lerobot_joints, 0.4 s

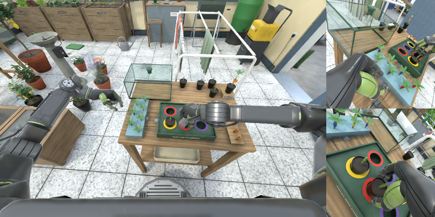R joints 77 50 -96 131 -142 68 -110, 407 -114 61, 0 0 -100, 93 36 0, 42, tips 15 17 124, 24 75 125, 6 74 125, -10 42 56, -22 42 51. L joints 42 46 -33 71 113 -83 -5, 475 227 88, -55 -65 -53, -81 57 14, 10, tips 15 -29 124, 16 -64 125, 6 -43 75, -10 -40 66, -21 -39 60. Torso joints 428. Base. Head 0 52. Camera 99 0 550, 62 0 -78, 0 -100 0
{"right_j1.pos": 76.9, "right_j2.pos": 50.3, "right_j3.pos": -95.8, "right_j4.pos": 130.9, "right_j5.pos": -141.7, "right_j6.pos": 67.7, "right_j7.pos": -110.2, "right_grip.pos": 44, "right_thumb_x.pos": 14.8, "right_thumb_y.pos": 17.3, "right_thumb_z.pos": 124.1, "right_index_x.pos": 23.9, "right_index_y.pos": 74.5, "right_index_z.pos": 125.2, "right_middle_x.pos": 5.7, "right_middle_y.pos": 74.1, "right_middle_z.pos": 125.1, "right_ring_x.pos": -10.3, "right_ring_y.pos": 42.3, "right_ring_z.pos": 55.9, "right_little_x.pos": -21.8, "right_little_y.pos": 41.6, "right_little_z.pos": 51.2, "left_j1.pos": 41.6, "left_j2.pos": 45.8, "left_j3.pos": -33.1, "left_j4.pos": 70.7, "left_j5.pos": 112.8, "left_j6.pos": -83.2, "left_j7.pos": -5.1, "left_grip.pos": 10, "left_thumb_x.pos": 15.3, "left_thumb_y.pos": -28.9, "left_thumb_z.pos": 124.0, "left_index_x.pos": 15.6, "left_index_y.pos": -63.9, "left_index_z.pos": 124.9, "left_middle_x.pos": 6.1, "left_middle_y.pos": -43.4, "left_middle_z.pos": 74.6, "left_ring_x.pos": -9.8, "left_ring_y.pos": -40.1, "left_ring_z.pos": 65.9, "left_little_x.pos": -21.1, "left_little_y.pos": -38.6, "left_little_z.pos": 60.0, "t1.pos": 427.6, "forward.pos": 0.0, "left.pos": 0.0, "turn_left.pos": 0.0, "pan.pos": -0.1, "tilt.pos": 51.5}

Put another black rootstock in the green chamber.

{"right_j1.pos": 75.7, "right_j2.pos": 50.1, "right_j3.pos": -96.3, "right_j4.pos": 130.3, "right_j5.pos": -143.5, "right_j6.pos": 67.0, "right_j7.pos": -109.8, "right_grip.pos": 28, "right_thumb_x.pos": 14.6, "right_thumb_y.pos": 23.2, "right_thumb_z.pos": 124.1, "right_index_x.pos": 23.9, "right_index_y.pos": 71.4, "right_index_z.pos": 125.2, "right_middle_x.pos": 5.7, "right_middle_y.pos": 71.0, "right_middle_z.pos": 125.0, "right_ring_x.pos": -10.6, "right_ring_y.pos": 42.5, "right_ring_z.pos": 55.6, "right_little_x.pos": -21.4, "right_little_y.pos": 41.6, "right_little_z.pos": 51.1, "left_j1.pos": 41.6, "left_j2.pos": 45.8, "left_j3.pos": -33.1, "left_j4.pos": 70.7, "left_j5.pos": 112.8, "left_j6.pos": -83.2, "left_j7.pos": -5.1, "left_grip.pos": 11, "left_thumb_x.pos": 15.2, "left_thumb_y.pos": -29.4, "left_thumb_z.pos": 123.9, "left_index_x.pos": 15.4, "left_index_y.pos": -64.3, "left_index_z.pos": 124.9, "left_middle_x.pos": 6.4, "left_middle_y.pos": -43.6, "left_middle_z.pos": 74.7, "left_ring_x.pos": -10.1, "left_ring_y.pos": -40.3, "left_ring_z.pos": 66.5, "left_little_x.pos": -21.3, "left_little_y.pos": -38.7, "left_little_z.pos": 59.8, "t1.pos": 427.6, "forward.pos": 0.1, "left.pos": 0.1, "turn_left.pos": 0.0, "pan.pos": 0.0, "tilt.pos": 51.5}
